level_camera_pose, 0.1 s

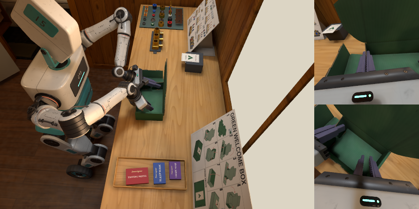R -16 971 679, 40 88 23, 48 1 -88, 19. L 31 986 850, 87 48 6, 7 0 -100, 2. Base. Camera 1029, 2 81 58, 100 -2 0
R496743420540588523548501412019 L508746463587548506507500400002 B500500500

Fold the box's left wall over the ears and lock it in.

R495745423534588534529525408010 L508748463587549507507500400000
